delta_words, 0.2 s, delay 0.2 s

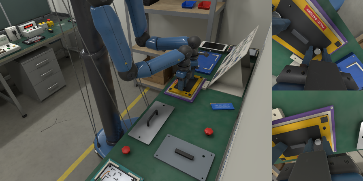R 214 691 899, 0 100 0, -59 0 -81, 31. L 287 691 1009, 0 100 0, -1 0 100, 31. Base. Camera 1537, -5 61 79, 100 9 0

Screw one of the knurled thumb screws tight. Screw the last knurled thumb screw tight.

R up 1 ccw 38 L left 1 down 1 near 1 ccw 38 B500500500
